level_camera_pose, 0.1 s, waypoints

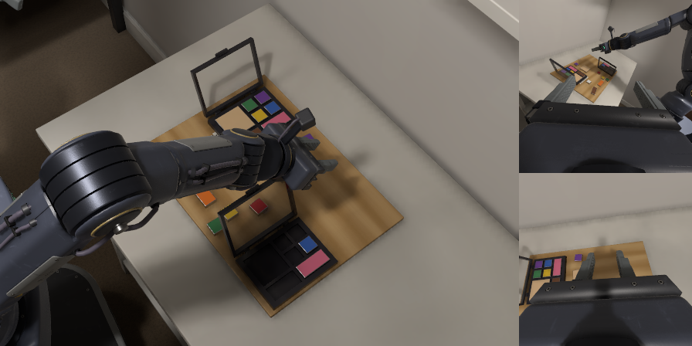R 131 961 614, 63 64 44, 57 0 -82, 40. L -344 790 829, 82 26 -51, -44 -27 -85, 110. Base. Camera 1110, 2 86 51, 100 -3 0
R533740404563564544557500418040 L414697457582526449456473415110 B500500500

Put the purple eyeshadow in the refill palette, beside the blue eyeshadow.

R532746423566562542554500416040 B501500501
